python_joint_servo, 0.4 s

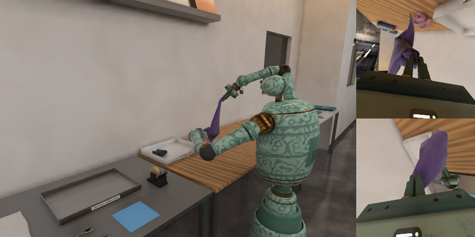R joints 170 20 -145 107 137 -35 -19, 536 -103 463, 64 28 -72, -77 20 -61, 3. L joints 55 46 -55 97 128 -36 -49, 570 101 221, 40 -89 -22, 91 41 -1, 12. Torso joints 324. Base. Camera -448 1374 706, 69 -69 -22, -71 -71 -1
right.servo_j([2.964, 0.355, -2.529, 1.871, 2.398, -0.614, -0.329])
right.gripper.move(0.003)
left.servo_j([0.956, 0.810, -0.953, 1.685, 2.237, -0.625, -0.856])
left.gripper.move(0.012)
torso.move(0.324)
base.move(0.000, 0.000, 0.000)

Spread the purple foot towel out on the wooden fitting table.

right.servo_j([2.964, 0.356, -2.529, 1.872, 2.396, -0.613, -0.330])
right.gripper.move(0.000)
left.servo_j([0.908, 0.830, -0.897, 1.675, 2.315, -0.696, -0.923])
left.gripper.move(0.051)
